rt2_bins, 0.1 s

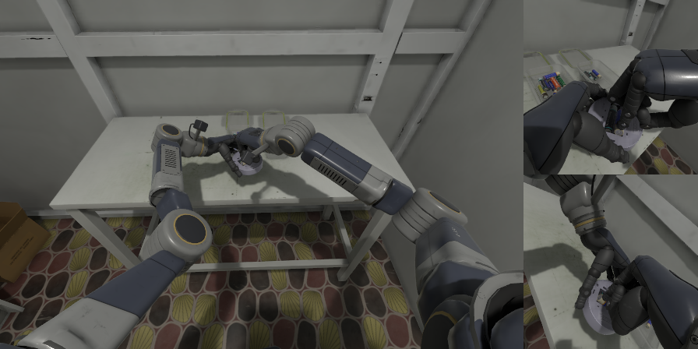R 627 -52 130, 23 16 -96, 83 49 28, 0, tips 21 44 80, 18 45 124, 6 43 74, -10 40 66, -22 38 60. L 643 -57 103, -37 -66 -66, -87 50 -2, 90, tips 12 5 125, 20 -101 124, 3 -100 125, -12 -91 121, -27 -92 108. Camera 114 -15 598, 68 -12 -72, -17 -98 0

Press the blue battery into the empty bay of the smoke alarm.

0 127 129 128 127 128 128 255 128 128 128 128 128 128 128 128 128 128 128 128 128 128 128 128 128 128 128 128 128 56 129 128 128 128 128 128 128 128 128 128 128 128 128 128 128
